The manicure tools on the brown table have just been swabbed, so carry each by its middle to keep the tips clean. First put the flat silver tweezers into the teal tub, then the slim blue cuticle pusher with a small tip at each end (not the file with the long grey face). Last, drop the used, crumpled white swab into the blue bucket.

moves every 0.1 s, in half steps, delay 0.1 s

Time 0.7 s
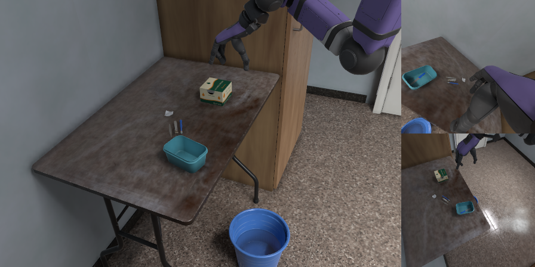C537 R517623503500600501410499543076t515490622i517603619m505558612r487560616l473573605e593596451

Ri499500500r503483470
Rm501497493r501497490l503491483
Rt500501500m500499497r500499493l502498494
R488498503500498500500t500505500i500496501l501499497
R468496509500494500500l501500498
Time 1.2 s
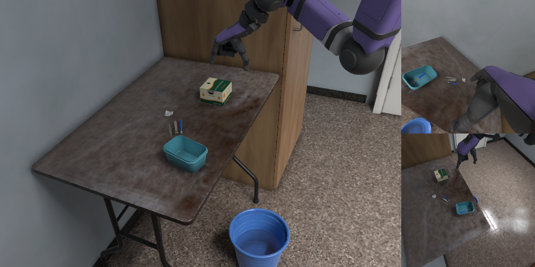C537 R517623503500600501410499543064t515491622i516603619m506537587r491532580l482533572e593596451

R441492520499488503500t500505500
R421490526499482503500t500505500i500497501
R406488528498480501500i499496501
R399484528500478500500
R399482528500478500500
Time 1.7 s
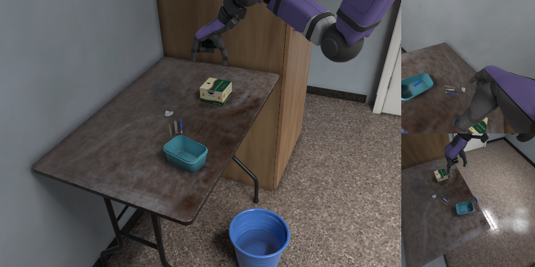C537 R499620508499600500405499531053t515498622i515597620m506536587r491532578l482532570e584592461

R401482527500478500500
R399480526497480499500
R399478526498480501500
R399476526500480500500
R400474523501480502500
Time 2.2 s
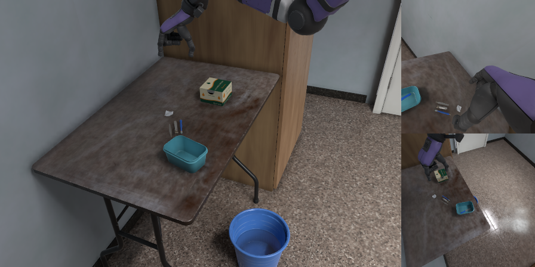C537 R474615515500600498401500513052t515499622i515596621m506536587r491532578l482532570e566579475

R403470521501482502500
R412470520502486503500
R429474516502490503500
R451482509502494503500
R473490506
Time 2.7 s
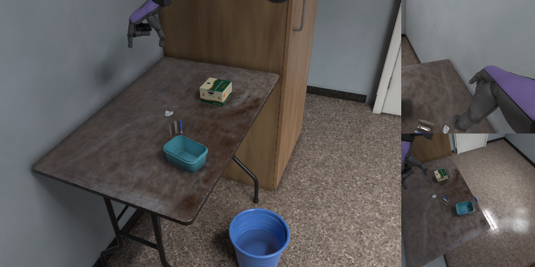C537 R452609520499600499400499499052t515499622i515596621m506536587r491532578l482532570e548561484

R487496502
hold
hold
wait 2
R500504500
R500512500e500514500
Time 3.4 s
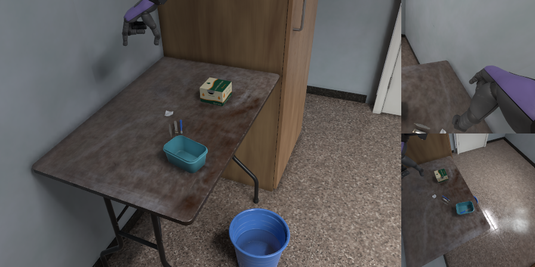C537 R449608520498600500400498499052t515499622i515596621m506536587r491532578l482532570e546558485

R500524500e500526500
R502534499e500536500
R500538500e500540500
R500548500e502546499
R500556500e501550497
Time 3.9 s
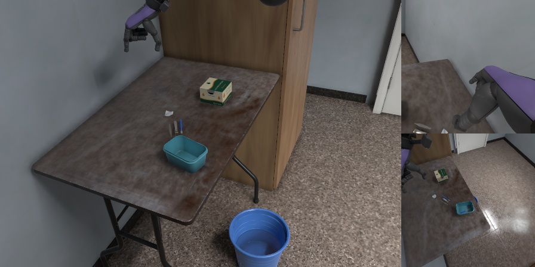C537 R449614520498600500400498499052t515499622i515596621m506536587r491532578l482532570e546564485

R500556500e501550497
R500554500e501550497
R500548500e500548500
R500546500e500546500
R500544500e500546500
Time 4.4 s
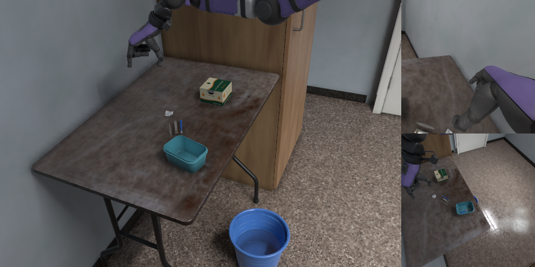C537 R450628520498600500400498499052t515499622i515596621m506536587r491532578l482532570e546576485

R500542500e500546500
R500544500e500546500
R498548501e500546500
R500546500e500546500
R500546500e500546500
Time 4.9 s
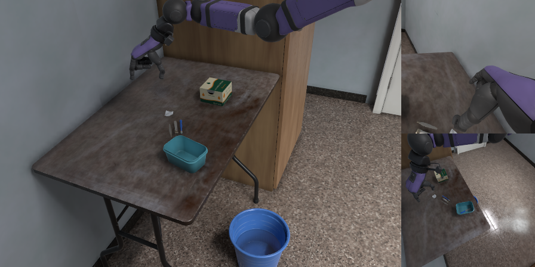C537 R449639520498600500400498499052t515499622i515596621m506536587r491532578l482532570e546588485

R500544500e500546500
R500548500e500546500
R500544500e500546500
R500544500e500546500
R500544500e500546500
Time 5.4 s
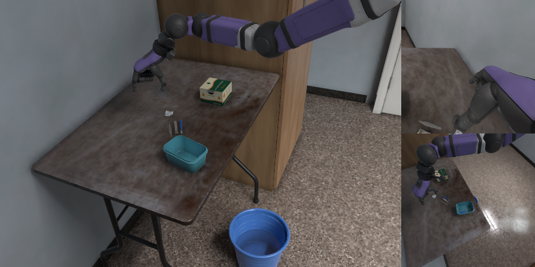C537 R449650520498600500400498499052t515499622i515596621m506536587r491532578l482532570e546599485

R500546500e500546500
R500548500e500546500
R500546500e500546500
R500546500e500546500
R500544500e500546500
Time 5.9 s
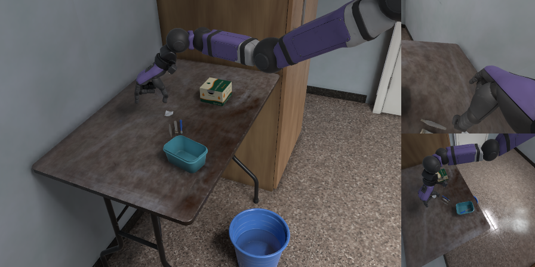C537 R449662520498600500400498499052t515499622i515596621m506536587r491532578l482532570e546611485

R500544500e500546500
R500546500e500546500
R500546500e500546500
R500540500e500544500
R500530500e499540503
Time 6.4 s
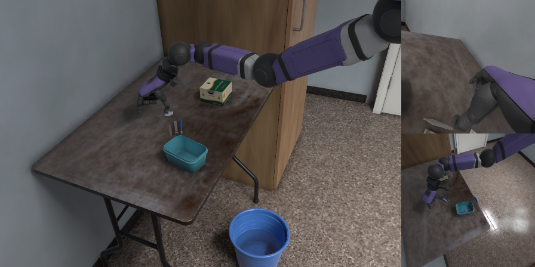C537 R449673520498600500400498499052t515499622i515596621m506536587r491532578l482532570e546622485

R501520502e499528503
R501510502
hold
hold
hold
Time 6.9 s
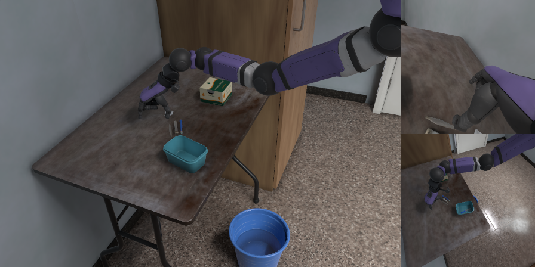C537 R450678520498600500400498499052t515499622i515596621m506536587r491532578l482532570e546628485

R501506497
R506518494
R511534491500498500500
R515544490
R513542494
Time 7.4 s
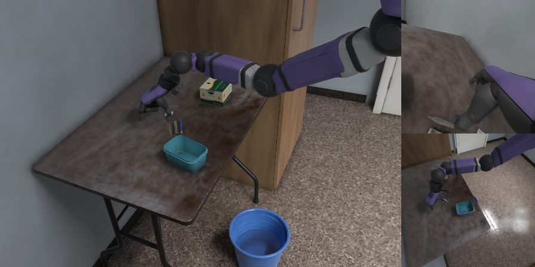C537 R450681519498600500400498499052t515499622i515596621m506536587r491532578l482532570e547630484

R509534499
R509528499
R506520501
R500514500
R492510498
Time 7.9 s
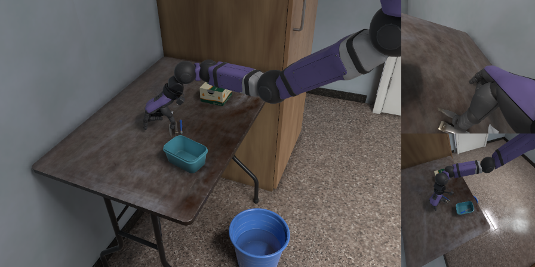C537 R453689518498600500400498498052t515499622i515596621m506536587r491532578l482532570e549634482

R483506497
R473504496
R465502494
R458500494t500501500
R461500492
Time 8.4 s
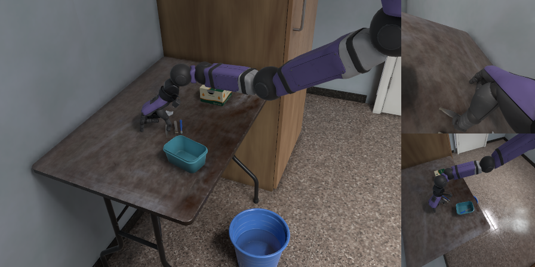C537 R448691518498600500400498498053t515498622i515596621m506536587r491532578l482532570e545630483

R475500495503500501500
Rt500501500
hold
R501502502
hold
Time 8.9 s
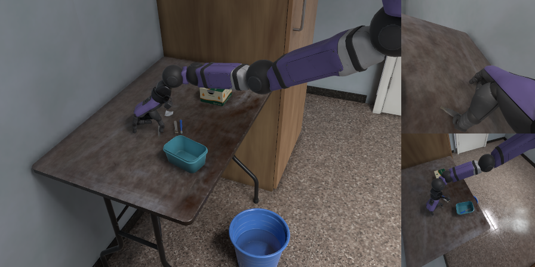C537 R443691517499600501400499498052t515499622i515596621m506536587r491532578l482532570e541625482

hold
hold
hold
hold
hold
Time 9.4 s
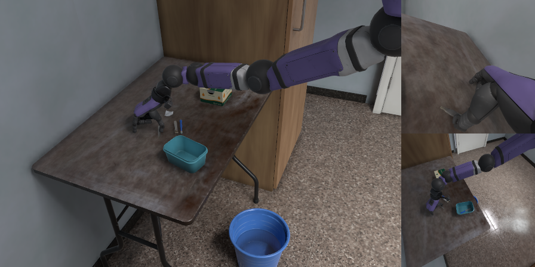C537 R443691517498600501400498498052t515499622i515596621m506536587r491532578l482532570e541625482

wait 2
Rt499500500
hold
R503498501t500505500i500494499
R507492500500498500500t500510493i500486489
R511490502500496500500t500512488i501484484
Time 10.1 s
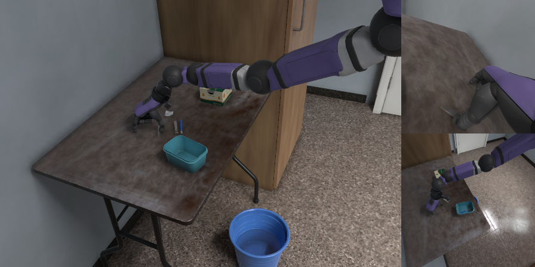C537 R443690517499600501400499498048t515501622i515592620m506536587r491532578l482532570e541625482

R511494502500496500500t500510487i501488486
R510500501499496498500t501510489i502490492
R509504499t502512492i502490498
R510504501500498500500t502512495i502489499
R510504501500498500500t501511498i500495500
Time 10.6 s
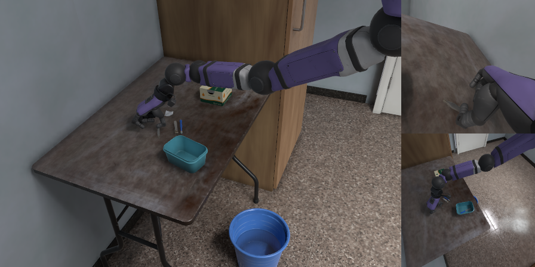C537 R446689517499600500400499495019t517520606i517572605m506536587r491532578l482532570e542626483

R510506501500496500500t500504499i500495499
R508504502t500502500i500497500
R508504502500498500500
R512506500499498498500t500502500
R508504502
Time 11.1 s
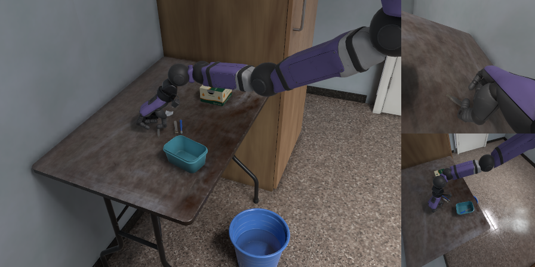C537 R448691517499600500400499493009t517527604i518566605m506536587r491532578l482532570e544628483

R508504502500496500500t501503498i501496498m500500499r500499498l501500499
R509504499t500501500i500499500m501500500r500500499l501500500
R509506499500496500500t500502499i500497499m500500499r500499499
R508506502t500501501i500502501m500500501l500500501
R508506502i500501500
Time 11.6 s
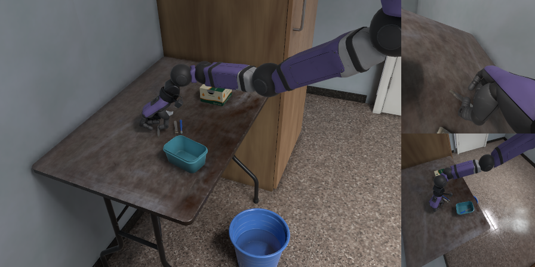C537 R450692517499600500400499490005t517530603i518563605m506536586r491531578l482532570e545629484

R510506501500498500500
R512506500499496498500
R508508502
R504512502
R502516499
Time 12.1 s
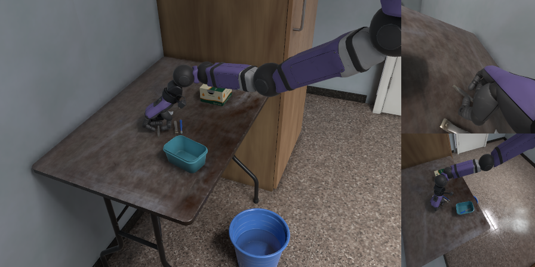C537 R453694518500600500401500488004t518531604i518564605m506536587r491531578l482532570e546629485

R501514497
R500512500
R500506500
Ri499502501
Ri499502502
hold
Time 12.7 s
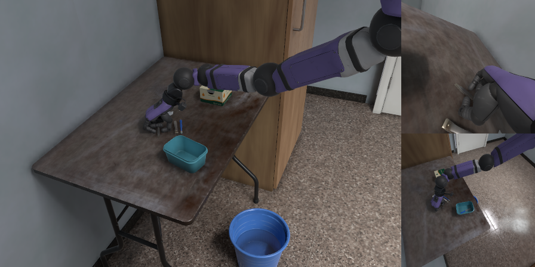C537 R452696518500600500401500488004t518531604i518563604m506536587r491531578l482532570e546629485

Rt500502500i500500502
Rt500505500i500497501
Ri500496500
Rt500504500i500496500
Ri501496500
Rt500502500i501496499
Rt500497500i501496499
